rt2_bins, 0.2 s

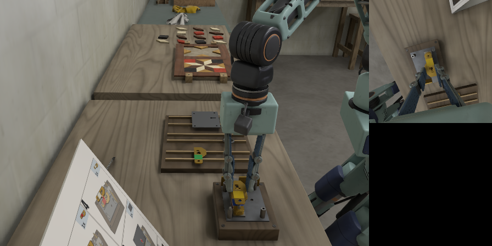R 387 431 84, 1 0 -100, 98 22 1, 28. Base. Camera 376 1044 520, 18 -87 -46, -98 -21 1

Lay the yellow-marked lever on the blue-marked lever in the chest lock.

0 129 128 126 128 128 128 221 128 128 128
